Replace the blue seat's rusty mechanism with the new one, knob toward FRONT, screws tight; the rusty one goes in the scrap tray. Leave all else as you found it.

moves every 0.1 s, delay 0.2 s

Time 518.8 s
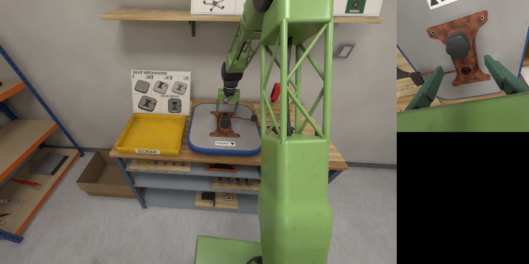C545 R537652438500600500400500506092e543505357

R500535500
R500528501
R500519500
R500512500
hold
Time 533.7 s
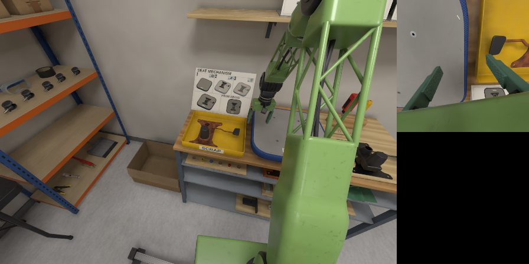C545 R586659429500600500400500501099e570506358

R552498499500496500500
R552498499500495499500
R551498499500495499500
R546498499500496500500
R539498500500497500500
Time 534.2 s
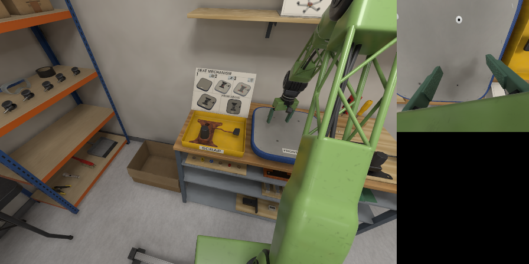C545 R614658429500600500400500492099e586509356

R527498499
R517499500500499499500
R507500500
hold
R500500500
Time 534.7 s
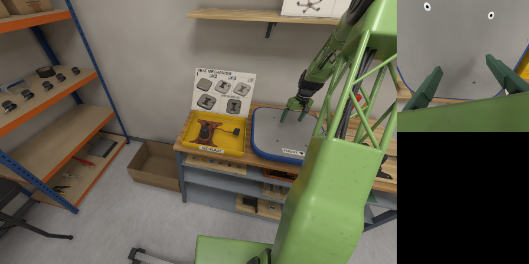C545 R630657429500600500401500488099e596511355

hold
B500499499
B499493491
B498484475
B497473458
B496465445
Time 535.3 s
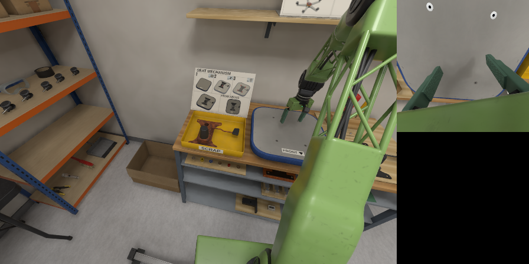C545 R630657429501600500401501488099e597511355

B497459438
B499457435
B501459438
B503465446
B503474458
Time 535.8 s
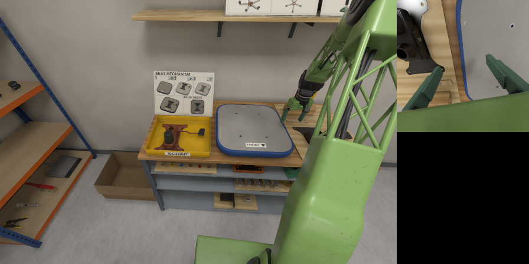C545 R630657429500600500401500488099e602511354

B502485474
hold
hold
hold
hold
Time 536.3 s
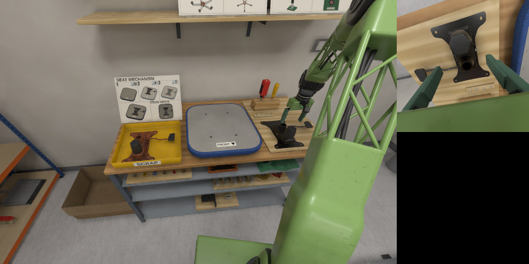C545 R630657429500600500401500488099e596511355

hold
hold
R500505500500500500493
R500511500
R501522500
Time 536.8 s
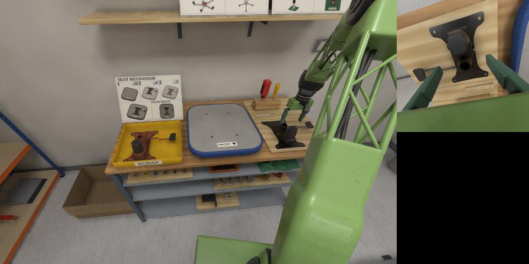C545 R630657429500600500401500488099e597511355

R502530499
R502537499
R501540499
R501536500
R500530500
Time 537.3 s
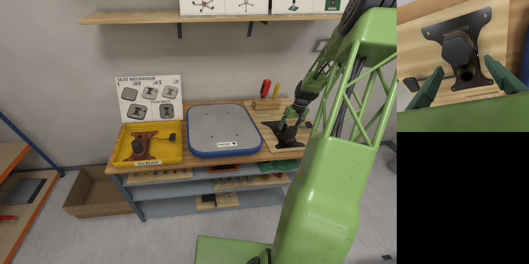C545 R631672429500600500401500488092e600518362

R500520500
R500512500
R500505500
hold
R500500500
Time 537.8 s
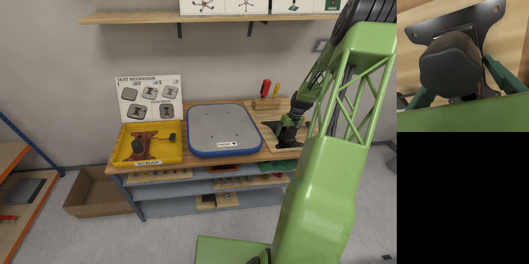C545 R631685429500600500401500488092e603526369

R500499500500500500460
R500500500500500500460
R500500500500500500460
R500500500500500500460
R500500500500500500490
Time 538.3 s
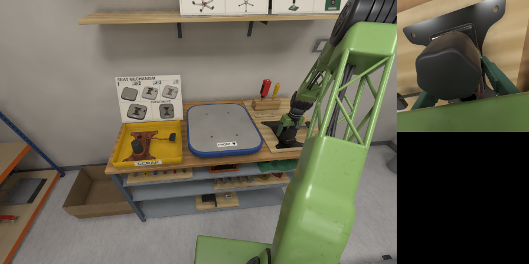C545 R631685429500600500401500488077e603526369

R500500500500500500490
R501500500500500500490
hold
hold
R500500500
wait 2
R500495500
R500490500
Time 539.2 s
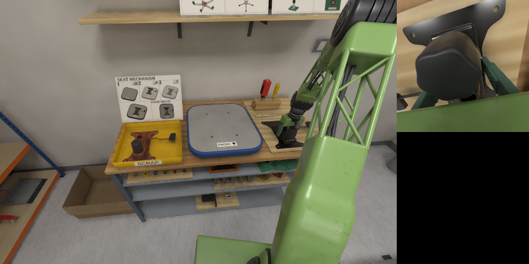C545 R631685429500600500401500488077e603526369

R500479500
R500467500
R499456500
R496456501
R480467502
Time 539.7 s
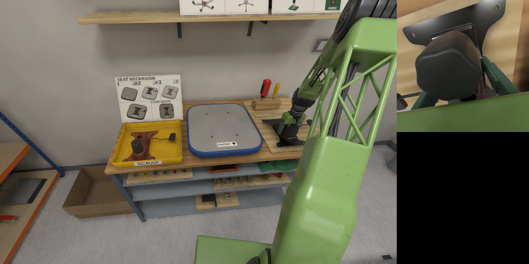C545 R631679428500600500401500488077e602522366

R462480503
R450488505
R447492504
R445495504500501500500
R445495504
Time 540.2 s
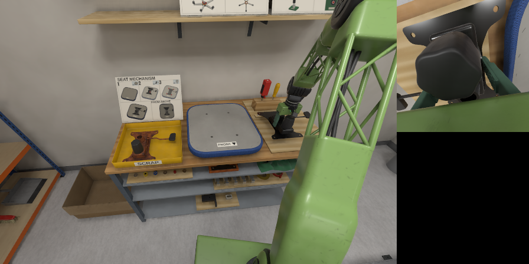C545 R617665430500600500401500488077e590513360

R445494505
R445495505
R445495504
R445494504
R445494504
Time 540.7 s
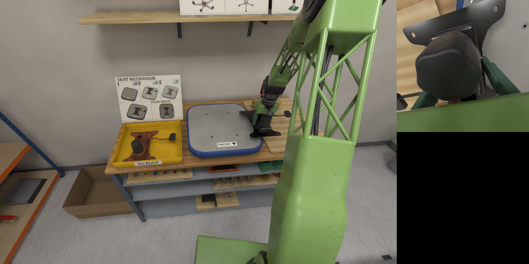C545 R587665432500600500401500489077e572511362

R445495505
R445495505
R446494504500500500500
R448494504
R452496504
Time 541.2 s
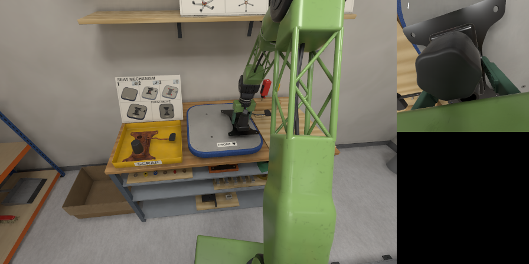C545 R557665435500600500401500489077e554510364

R463503503
R476509502
R490510501
R497506500
R501500500
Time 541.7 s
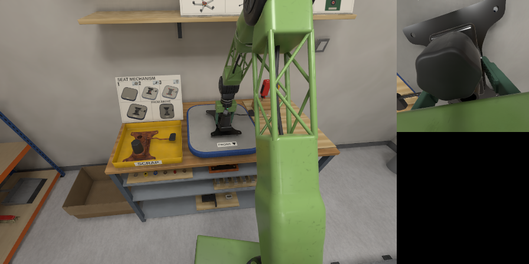C545 R534668436500600500401500489077e540513366

hold
hold
hold
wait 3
R498495499
hold
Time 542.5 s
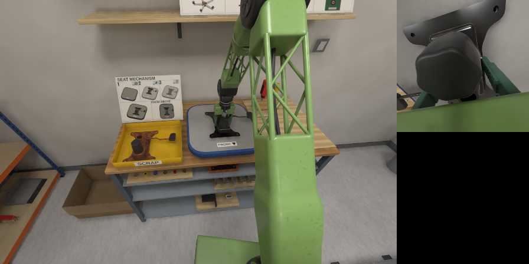C545 R534671436500600500401500489077e540514368

hold
hold
R501496500
R501497500
R501497500500501499500
R501497499
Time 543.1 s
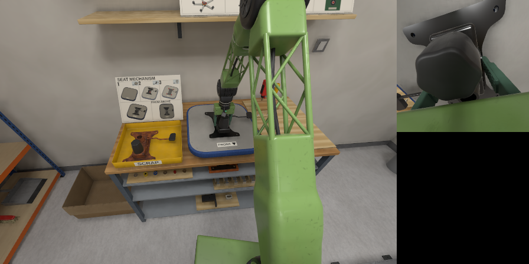C545 R533671436500600500401500489077e539514368

R500497499
R500497500
R500496500
hold
hold
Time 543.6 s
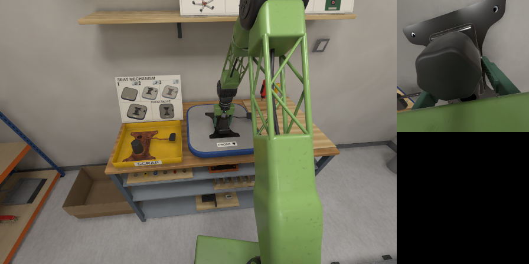C545 R533672436500600500401500490077e539515369

hold
R500495500
R500493500500499499500
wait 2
R500497500
hold
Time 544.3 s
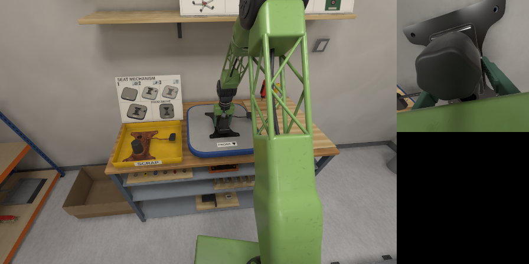C545 R533672436501600500401501489077e539515369

R501497500
R501496500
hold
hold
hold
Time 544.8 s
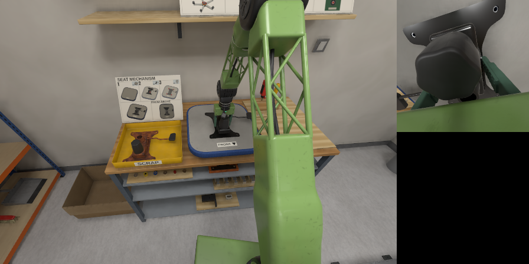C545 R533672436500600500401500489077e539515369

hold
hold
R500497499
hold
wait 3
R501501500500500500519
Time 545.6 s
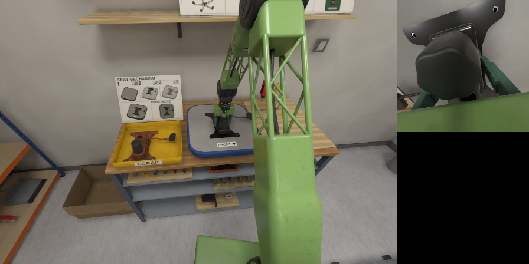C545 R533672436500600500401500489077e539515369

hold
hold
hold
R499499500
R500493500
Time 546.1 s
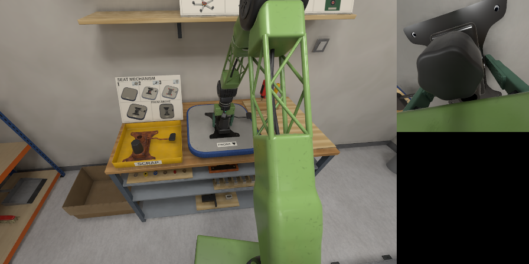C545 R534672436500600500401500489096e539515369

R500485500
R500472500
R500461500
R500454499
R502456501500500500460
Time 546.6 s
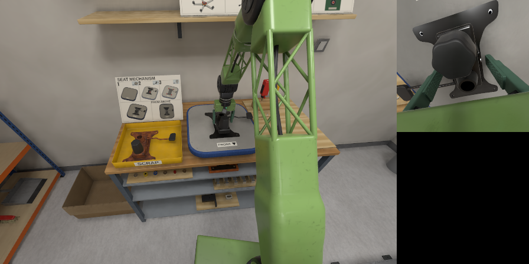C545 R533663436501600500401501489096e540512365

R510471506500500500460
R522489513500500500460
R534505521499500500460
R542512525500500500460
R545516527500500500461
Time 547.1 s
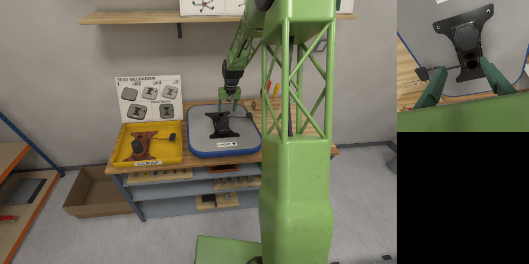C545 R538648439501600500401501489073e543504356

R545516527
R545517527
R546517527501500500500
R546516528
R545517527
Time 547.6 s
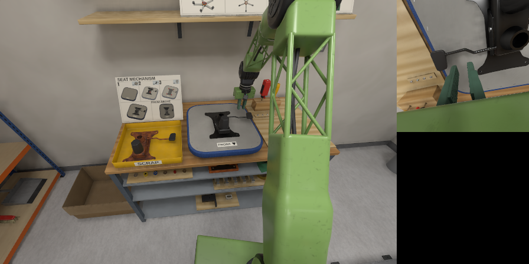C545 R564657455500600499401500489020e557514369

R544518527
R544521527
R541526525
R538531523501499500500
R534531520
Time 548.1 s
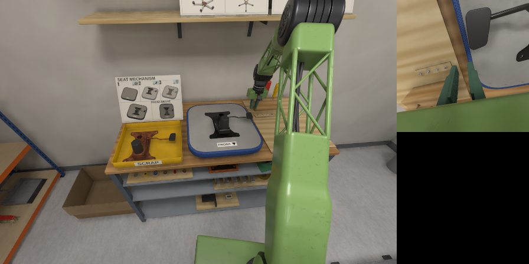C545 R589667470500600500401500489020e572529381

R529528517
R518521511500500499500
R508515505
R501508501
hold
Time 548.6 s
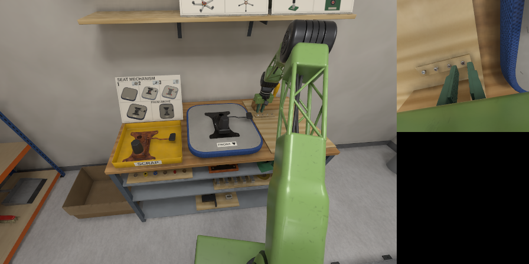C545 R603681479500600499401500488020e582544391

hold
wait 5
R500499500
hold
hold
hold
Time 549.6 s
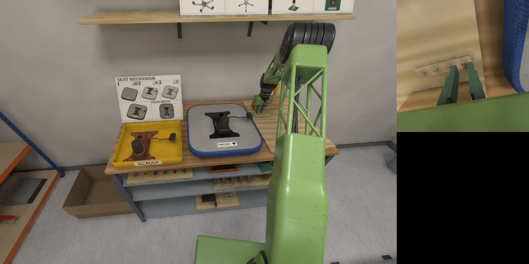C545 R603683479500600500401500488020e583546392

R500503500
R500506501
R500510501
R499512501
R499511500
R500509500
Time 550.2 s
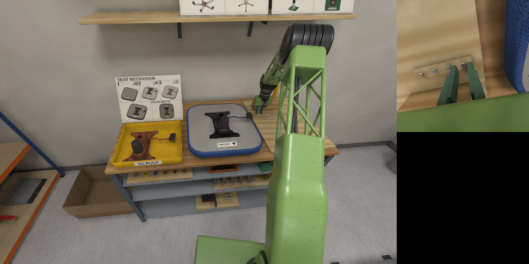C545 R603685479500600500401500488020e583547393

hold
hold
R500500500500500500480
hold
hold
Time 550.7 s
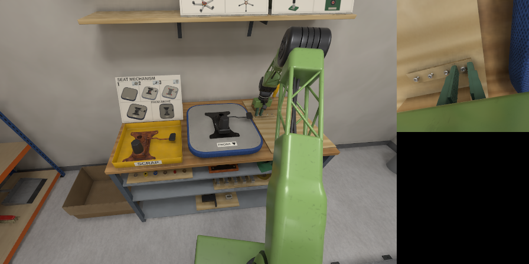C545 R603688479500600500401500488020e583549394

hold
hold
hold
R500497500
R500494500
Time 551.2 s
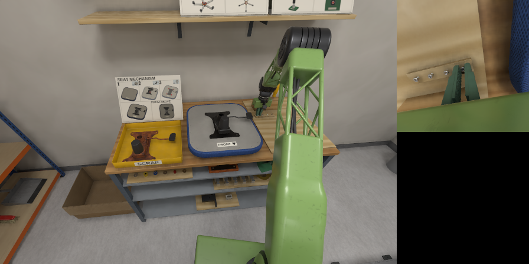C545 R603689479500600500401500488010e583549395

R500489500
R499486500
R493480496
R486474490
R478468483
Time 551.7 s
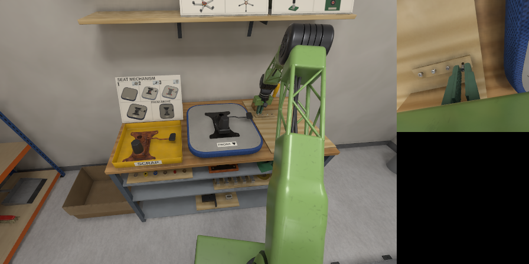C545 R603683479500600500401500488010e583547393

R473466479
R468466476
R465468474
R462474472
R460480471
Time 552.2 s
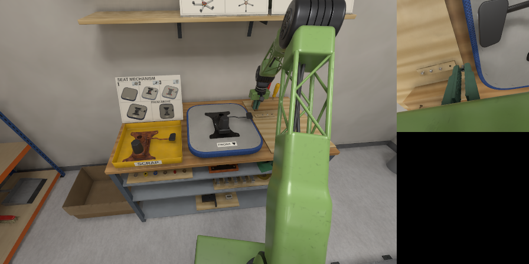C545 R589666468501600500401501488010e574530382

R459483470
R458483469
R459483469
R459483470
R458484470
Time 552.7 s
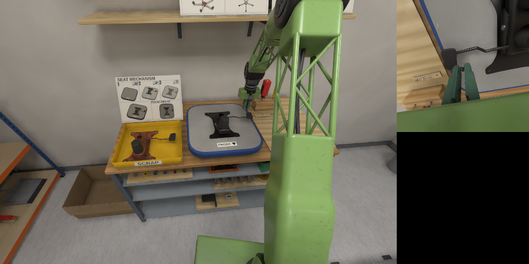C545 R567655452501600500401501488010e561515369

R458484469
R458485469
R458487469
R457493468
R457498468
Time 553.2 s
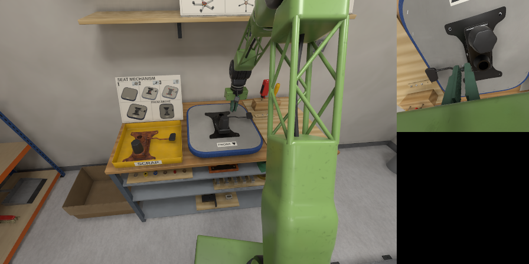C545 R544647435501600500401501488010e548503355

R458505469
R461514471
R471530479
R482543487
R489547492
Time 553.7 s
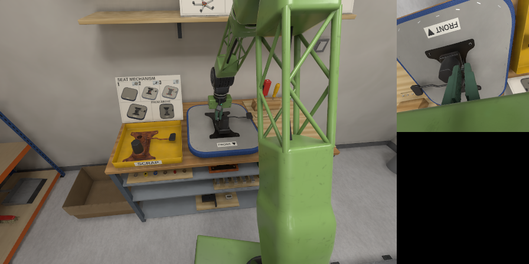C545 R522650418501600500401501488010e535497346

R491540494
R495528496
R498518498
R500508499
hold
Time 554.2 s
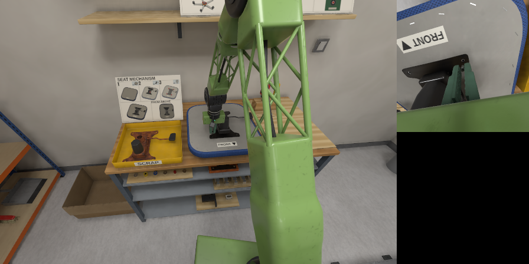C545 R517670415500600500401500488010e528507357

R500500500
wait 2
R499503500
R499505500
R500507500
R500506500
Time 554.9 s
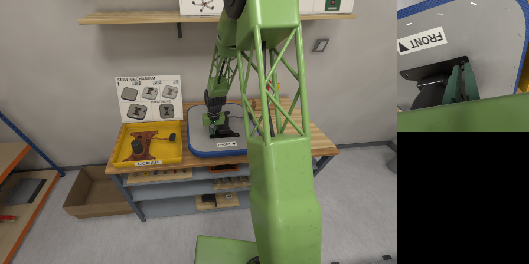C545 R517672415500600500401500488010e528508359

R500505500
R500504500
R500503500
R500503500
R500503500
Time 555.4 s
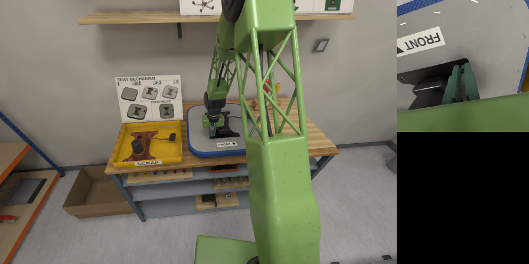C545 R517675414500600500401500488010e527510361

R500503500
R500502500
hold
hold
R500500500500499500510
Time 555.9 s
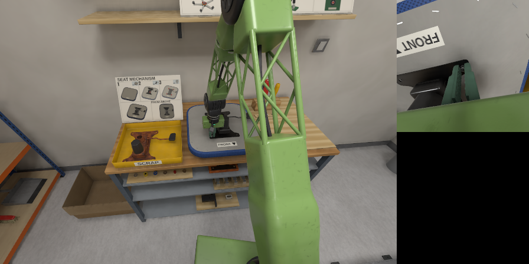C545 R517677414500600500401500488010e527511362

hold
hold
hold
R500497500
R500490500
R501481501
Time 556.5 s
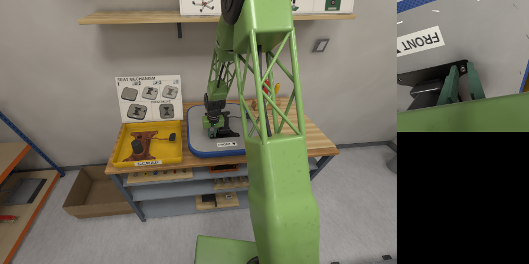C545 R517677414500600500401500487020e527511362

R502472502
R505463503
R509454506
R518454511
R528463518
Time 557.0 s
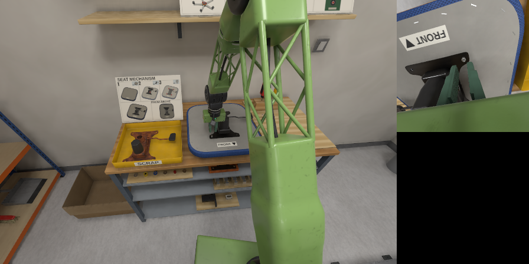C545 R518664415500600500401500487020e530504354

R536477526
R542491530
R545500531
R546503531
R546506531
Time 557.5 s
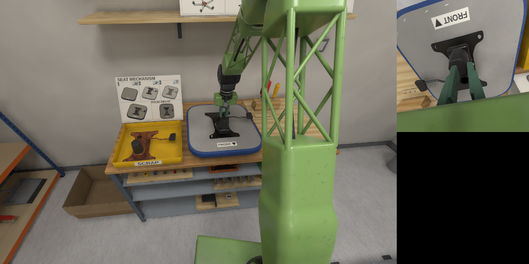C545 R534648426500600500401500487020e541499349

R545511531
R544515530
R543516530
R544517530501501500500
R544517530
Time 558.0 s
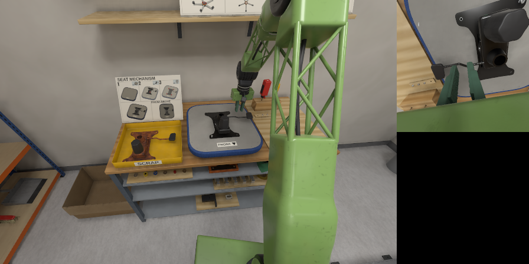C545 R558652443500600499401500487020e555508361

R544517530
R543518530
R543519530
R542521529
R541524528
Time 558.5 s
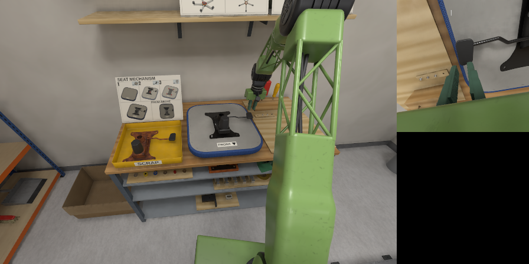C545 R580660458500600500401500488020e569521375

R540527527
R537527525
R534526523
R525521518
R513517510
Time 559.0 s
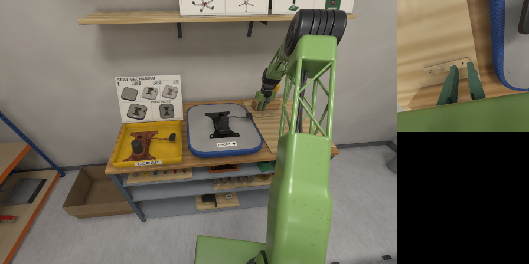C545 R604675475500600500401500488020e583539387

R504511503
hold
R500501500
hold
hold
